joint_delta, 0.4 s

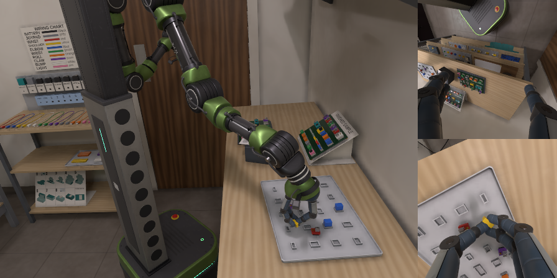R joints 95 25 59 22 -56 138, 55 -794 68, -5 8 -100, -48 87 10, 0, tips 0 -6 144, 12 8 147, -12 2 144. L joints 6 -3 130 0 -101 -132, 441 189 270, 0 -48 -88, 68 64 -35, 126, tips 0 75 145, 12 -74 147, -12 -74 147. Torso joints 754. Base. Camera -517 -1174 679, 54 71 -44, 76 -64 -10

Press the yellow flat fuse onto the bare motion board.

R436454572615274114500t500509496i500488495m500496498 B500500500
